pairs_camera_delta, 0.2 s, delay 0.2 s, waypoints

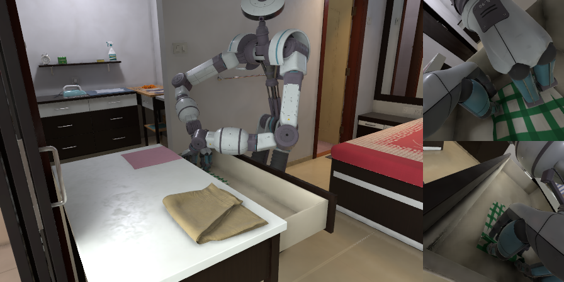R -41 156 1762, -5 97 25, 52 24 -82, 16, tips 21 39 153, 30 76 154, 6 76 154. L -130 179 1707, -6 97 23, 63 21 -75, 16, tips 21 -40 153, 29 -76 155, 6 -76 154. Base. Camera 1394, -3 -95 -30

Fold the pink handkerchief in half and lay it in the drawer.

R: position x=-3 y=-1 z=+5 rotation rx=-0.3 ry=+0.1 rz=-0.2 grip=+8 thumb thumb_x=+0 thumb_y=-5 thumb_z=+0 index index_x=+0 index_y=+5 index_z=+0 middle middle_x=+0 middle_y=+5 middle_z=+0 | L: position x=-3 y=-1 z=+5 grip=+7 thumb thumb_x=+0 thumb_y=+4 thumb_z=+0 index index_x=+0 index_y=-5 index_z=+0 middle middle_x=+0 middle_y=-4 middle_z=+0 | base forward=+0 left=+0 turn_left=+0.0
